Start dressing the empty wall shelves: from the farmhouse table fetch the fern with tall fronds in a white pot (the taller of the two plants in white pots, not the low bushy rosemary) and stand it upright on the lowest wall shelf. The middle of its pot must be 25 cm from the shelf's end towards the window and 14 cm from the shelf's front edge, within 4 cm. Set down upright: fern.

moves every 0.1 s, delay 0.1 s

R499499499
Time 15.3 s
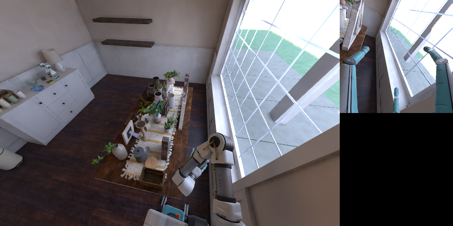C548 R568725339559525577579498439175t500404700i583548700m417548700e562633315

R498501499
R498505499e507509500
R498513499e510518500
R499521499e513528500
R499529499e511535501
R499533499e508538502
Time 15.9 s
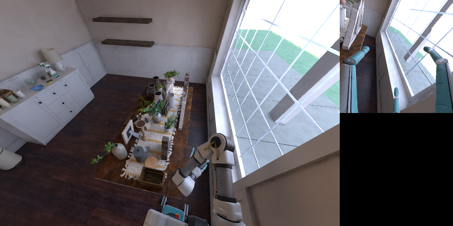C548 R567725339559525577579498439175t500404700i583548700m417548700e565634315

R499534500e504537502
R498533500e501535502
R499531499e500532502
R498528499e499529502
R499526499e499526502
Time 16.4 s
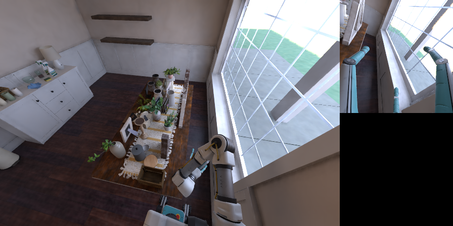C548 R567726338559525577579498439175t500404700i583548700m417548700e565637315

R499526499e499525502
R499527499e498527502
R499528499e498528503
R498527500e498526503
R498527500e497526503
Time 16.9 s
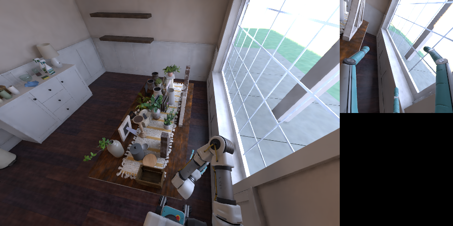C548 R567727335559525577579498439175t500404700i583548700m417548700e564637314

R498526499e496526504
R499523499e497523503
R499517499e497518502
hold
hold
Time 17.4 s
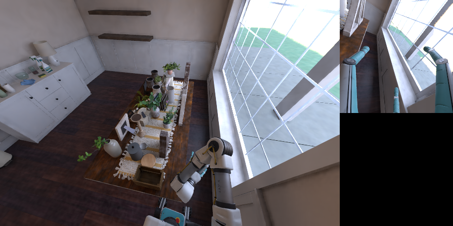C548 R565725330559525577579498439175t500404700i583548700m417548700e561635310

hold
hold
hold
hold
B501499505
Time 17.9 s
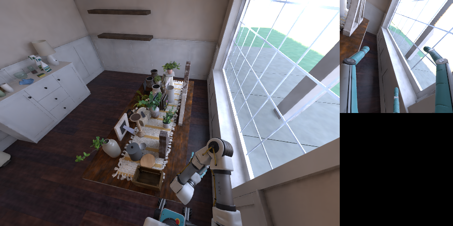C548 R565724329559525577579498439175t500404700i583548700m417548700e560634309

B504497519
B508494537
B511491553
B512490560
B512490558
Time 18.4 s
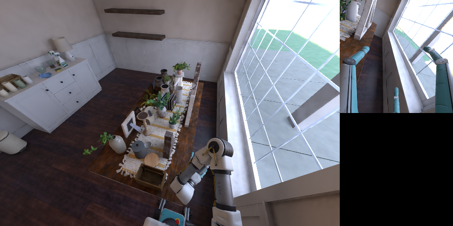C548 R565724329559525577579498439175t500404700i583548700m417548700e561634309

B510492547
B506495529
hold
hold
hold
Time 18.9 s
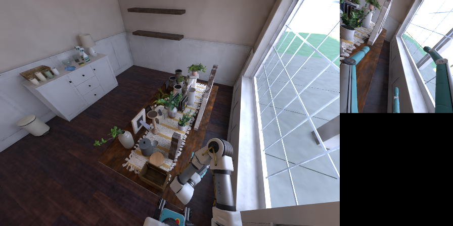C548 R564724329560525576579498439175t500404700i583548700m417548700e559634309

hold
hold
hold
R503496507501499504500t500502500i498499500m502499500e502485494
R507493517503497509500t500508500i493496500m507496500e509469489
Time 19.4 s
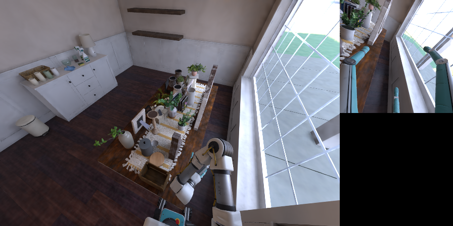C548 R565724329559525577579498439175t500404700i583548700m417548700e560634309

R514487532505496518500t500512500i490494500m510494500e533452477
R518482544506494526500t500511500i490494500m510494500e563447463
R518478554507494533500t500511500i491495500m510495500
R516475558507493537500t500511500i490495500m510495500
R509474559505494539500t500511500i491495500m509495500e598471431
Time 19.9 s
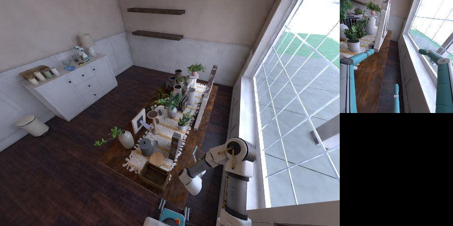C548 R570720344546535582579526444146t500421700i569540700m432540700e574619300

R503474558504495540500t500511500i491495500m509494500e604498429
R497476557502497540500t500510500i491494500m509494500e603525433
R494477556501498541500t500508501i489493501m511494501e590544442
R491480554499500541500t500501500i500500499m501500500e566543457
R488482552497502541500t500500499i499500500m501500500e540532473
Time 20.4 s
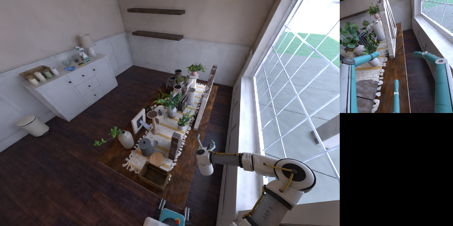C548 R568712367520550584556565448111t500437700i553531700m447531700e611617276

R483486550495503540500t500513499i485492499m515491499
R479491549493505540500t500501500i499499500m500500499
R476495548491506539500
R475500546489508539500i509505500e495517517
R474506544488509538500
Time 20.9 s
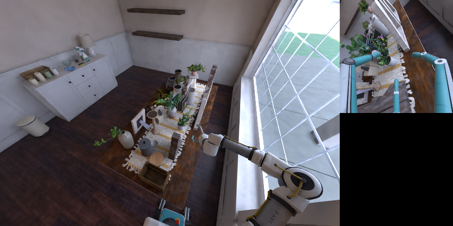C548 R560710386496561579512579439110t500438700i553530700m447531699e620627271

R473512543487511537500
R474521542486512536500
R476529540484513535500
R479539537484514532500
R482544532484514529500
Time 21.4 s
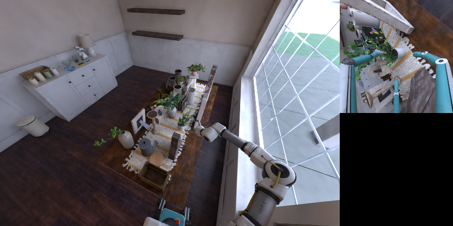C548 R549718402475569568466560427113t500437700i554531700m445532699e616638282

R486541525487512523500
R490533517491509517500
R494520509495505510500
hold
hold
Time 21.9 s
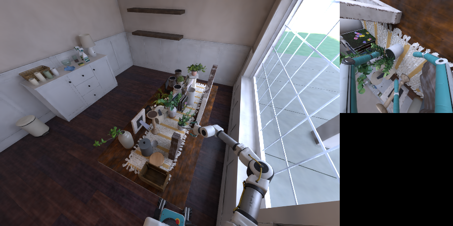C548 R544732410465571561443536426113t500437700i554531700m445532699e611657289

hold
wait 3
R498498498
R497498498
hold
R497498499
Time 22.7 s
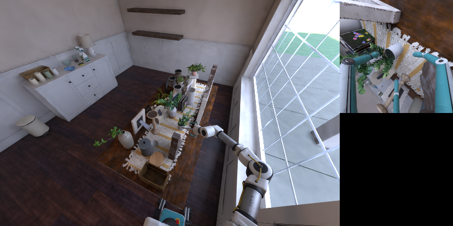C548 R544732410465571561443535426113t500437700i554531700m445532699e611658290

hold
hold
hold
R496505505
R494512511
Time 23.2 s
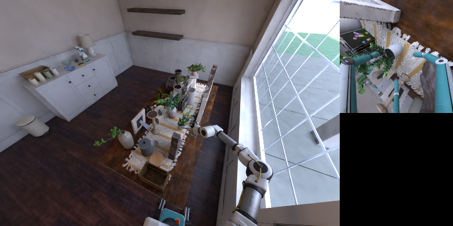C548 R544732410465571561443535426113t500437700i554531700m445532699e611658290

R490524521500501500500
R488532529
R485537534
R484539536
R483538535
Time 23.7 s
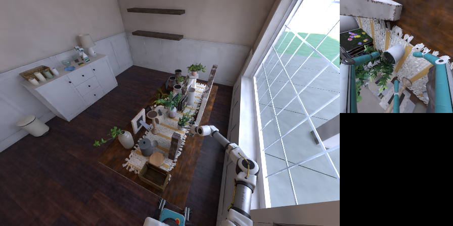C548 R540742420465571561442535426113t500437700i554531700m445532699e603667296

R483536532
R485530526
R487524520
R490519516
R492514512
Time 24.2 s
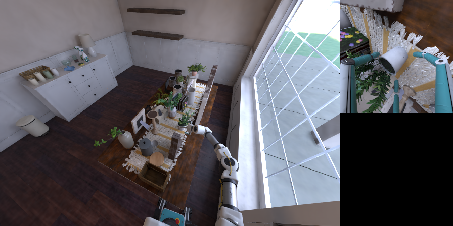C548 R535755431465571561442535426113t500437700i554531700m445532699e586682303

R494509508
hold
hold
hold
hold
R498499499500500500500t500512500i490494500m510494501
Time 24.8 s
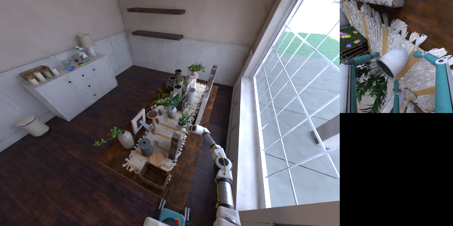C548 R534759434465571562442535427113t500437700i554531700m445532699e579686305

Rt500522500i481489500m518489501
Rt500516502i481489500m514492502
Rt500513502i484491500m512493502
Rt500513502i487493500m512491502
Rt500516500m513489500
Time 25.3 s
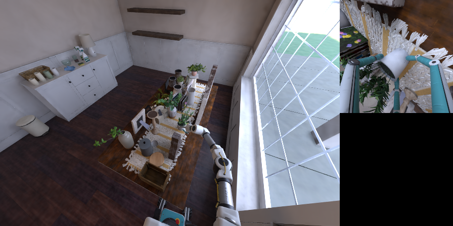C548 R533758435465570562442535427080t500450702i532519700m456528702e579686305

hold
Rt500514499i494496499m513488499
Ri492494498
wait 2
R499492497
R499481495i497497500
R501465490500501500500i496496499
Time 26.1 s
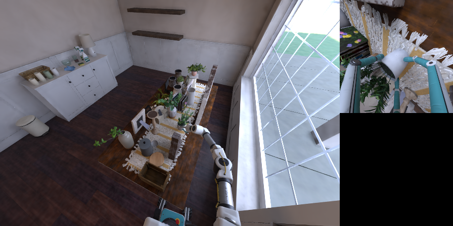C548 R533758434465571562442535427075t500451703i527516700m456528703e579686305

R503448485500503500500i494495499m512487499
R505436476500504500500t500512499i492494498m511485499
R507431469500505500500t500511499m510484499
R508430463500505500500t500510499i496499499e541432483
R509431460500506500500i506505501e537431478
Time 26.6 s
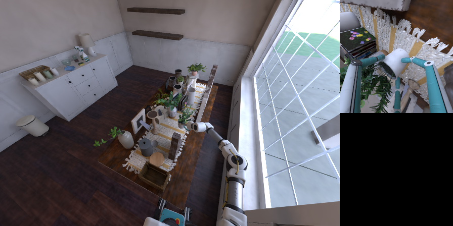C548 R535738427468571563439536430068t500454703i520510698m457530703e593669302

R510432458500506500500i508507502e532432475
R510433457499507500500i509507502e527433471
R510434456499507500500i503502501
R510434455499508500500i499499500
R510435454500508500500i497497499
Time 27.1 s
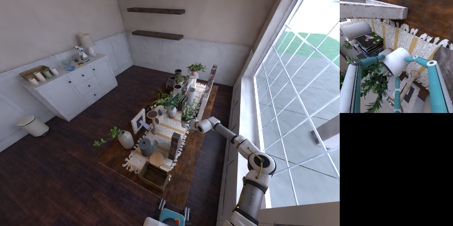C548 R540712411474570566432536435075t500454703i528517700m457530703e605640292

R510435454500509500500
R510436454500509500500
R510436455499510500500e511455460
R510436455499511500500e509457459
R510436456500511500500e506459459
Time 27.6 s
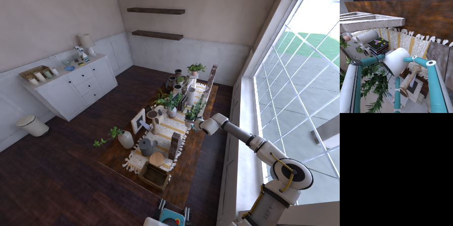C548 R545687394482570569425535444072t500454703i526515699m457530703e611619277

R508438459500512500500
R507443464500512500500
R505454472500511500500
R503465480500509499500
R501479488500506499500
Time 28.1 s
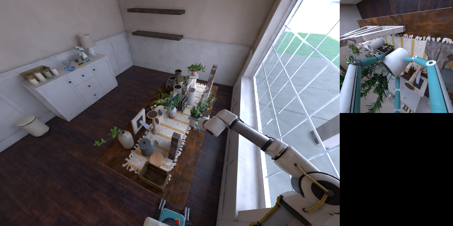C548 R550666381493571571417535457072t500454703i526515699m457530703e611604263

R500488494
hold
R499497499
hold
hold
R498498499503500500500
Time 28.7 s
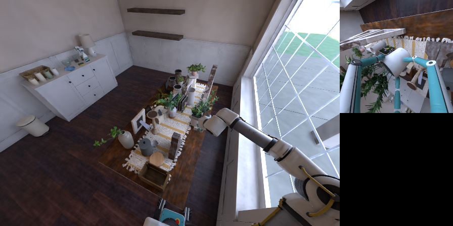C548 R550663379497571571416536460072t500454703i526515699m457530703e610601261

R498499498506500501500
R499499497509500501500
R499500497511500500500
R498499497511500500500e504497490
R498499497510500500500
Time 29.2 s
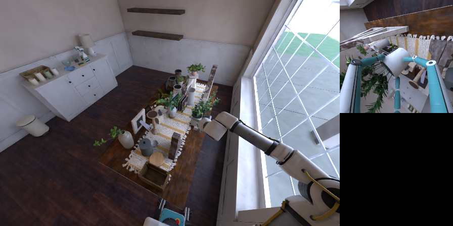C548 R550663379496564577415538463072t500454703i526515699m457530703e611601259

R498499498
hold
hold
R498498499
hold
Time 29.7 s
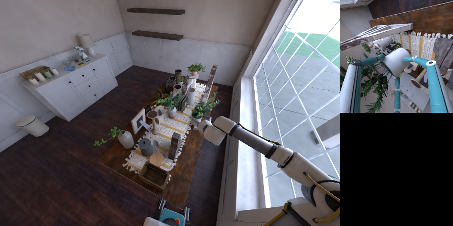C548 R550663379496559581415541466072t500454703i526515699m457530703e612600257

hold
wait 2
B500503500
B499507499
B499512499
B498516498
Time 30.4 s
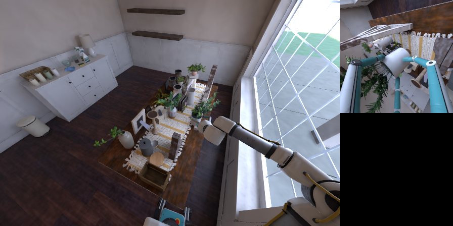C548 R550663379496559581415540466072t500454703i526515699m457530703e610600257

B498521498
B497526497
B497530497
B497535496
B497539496
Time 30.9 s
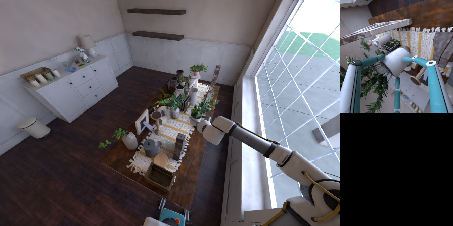C548 R549663380496559581415541466072t500454703i526515699m457530703e611600258

B496543495
B495547495
B495551494
B495554494
B494558493
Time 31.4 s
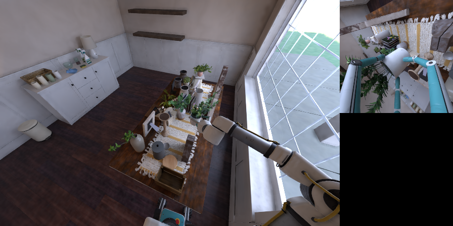C548 R549663380496559581415541466072t500454703i526515699m457530703e612600258

B494561493
B494564493
B494567493
B493570492
B493572492
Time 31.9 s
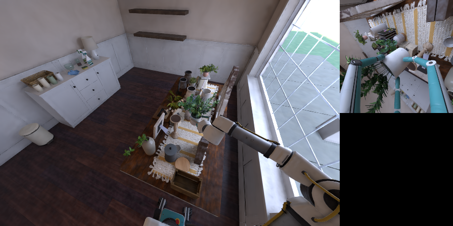C548 R549663380496559581415541466072t500454703i526515699m457530703e613600257

B493574492
B493575492
B493576491
B492577491
B492579491
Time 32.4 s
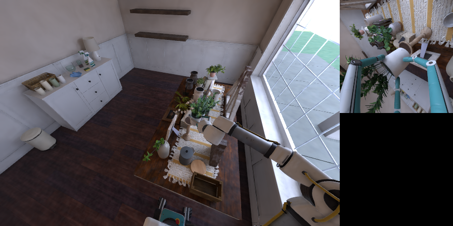C548 R549663379496559581415541466072t500454703i526515699m457530703e614600257

B492580492
B493580491
B493579491
B493578491
B492578492
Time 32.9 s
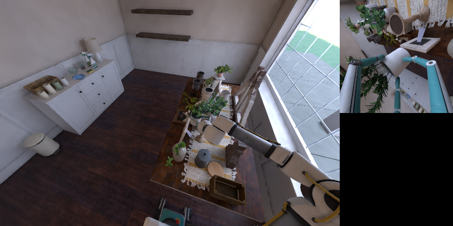C548 R550663379496559581415541466072t500454703i526515699m457530703e615600257

B492577492
B493576491
B494574491
B493573492
B493571493
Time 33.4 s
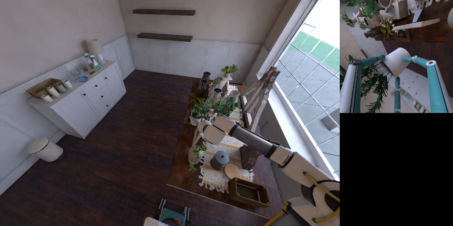C548 R550663379496559581415541466072t500454703i526515699m457530703e615600257

B493568493
B494565492
B494562493
B495559493
B495556494
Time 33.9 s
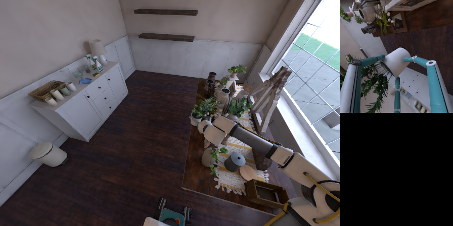C548 R551663379496559581415541466072t500454703i526515699m457530703e615600256

B495553494
B495549495
B495545495
B496540495
B496536496
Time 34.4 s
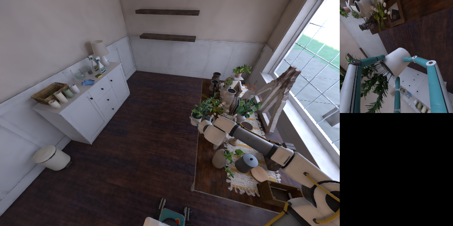C548 R551663379496559581415541466072t500454703i526515699m457530703e615600256

B497532497
B497528497
B498523497
B498518498
B499513499
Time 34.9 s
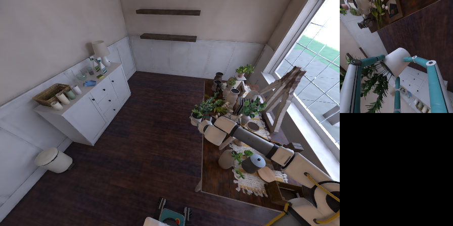C548 R551663379496559581415541466072t500454703i526515699m457530703e614600256

B499508499
hold
B502501500
B505501500
B510502500
